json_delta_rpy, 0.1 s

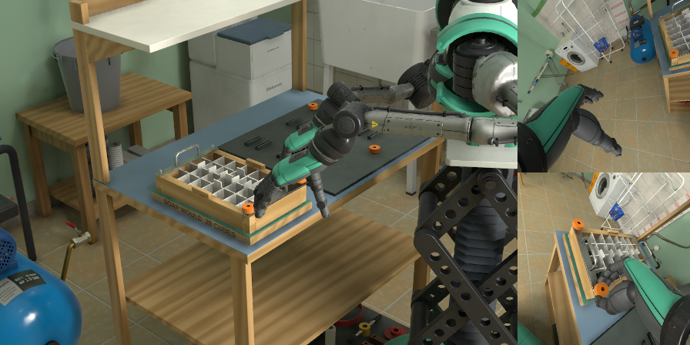R 405 0 896, -1 0 -100, 97 24 -1, 23, tips 14 28 124, 23 66 125, 6 66 125, -10 41 57, -22 41 52. L 336 449 1069, 0 0 -100, -100 0 0, 96, tips 15 12 123, 21 -106 124, 4 -106 125, -13 -107 122, -28 -104 102. Base. Camera 88 1728 1833, 21 -86 -47, -97 -22 -3

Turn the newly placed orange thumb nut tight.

{"right": {"position": {"x": -0.2, "y": -0.7, "z": 1.0}, "rotation": {"roll": -0.2, "pitch": 0.1, "yaw": -12.8}, "grip": 0.09, "thumb": {"thumb_x": -0.8, "thumb_y": -5.0, "thumb_z": 1.0}, "index": {"index_x": 0.0, "index_y": 1.0, "index_z": 0.0}, "middle": {"middle_x": 0.1, "middle_y": 2.6, "middle_z": 0.3}}}
